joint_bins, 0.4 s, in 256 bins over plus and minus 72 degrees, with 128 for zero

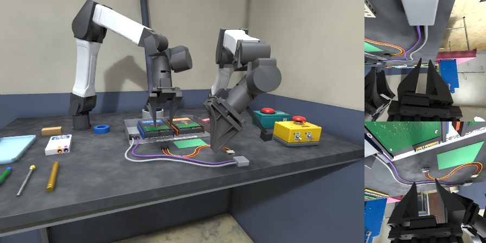R joints 50 14 100 50 113 52, 324 -38 72, 46 -7 -89, 10 100 -2, 45. L joints 20 46 60 60 47 -82, 515 47 56, -6 -70 -71, 96 -24 16, 18. Camera 933 -200 254, -90 34 -27, 34 94 2

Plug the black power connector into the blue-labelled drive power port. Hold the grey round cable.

122 133 128 121 125 125 124 127 128 135 121 124 129 61
